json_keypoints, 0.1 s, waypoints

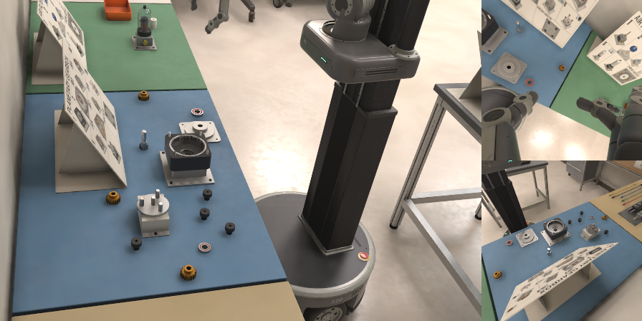R 443 -240 334, 44 -17 -88, 34 -88 34, 70, tips 0 -57 176, 30 123 158, 0 36 164, -30 123 158. Base. Camera 1038 1364 1044, -37 -72 -59, -92 37 12
{"arm": {"points": [390.6, -219.9, 439.5, 428.1, -201.2, 318.5, 458.4, -279.8, 348.8], "thumb": [0.0, -56.7, 176.1], "index": [30.3, 123.3, 158.3], "middle": [0.0, 36.1, 164.4], "ring": [-30.3, 123.3, 158.3]}, "base": [0.0, 0.0, 0.000]}

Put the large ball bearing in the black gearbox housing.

{"arm": {"points": [393.3, -214.3, 429.8, 431.7, -201.2, 310.1, 458.4, -270.4, 337.2], "thumb": [0.0, -46.3, 172.1], "index": [30.3, 125.0, 157.1], "middle": [0.0, 34.0, 160.3], "ring": [-30.3, 125.0, 157.1]}}
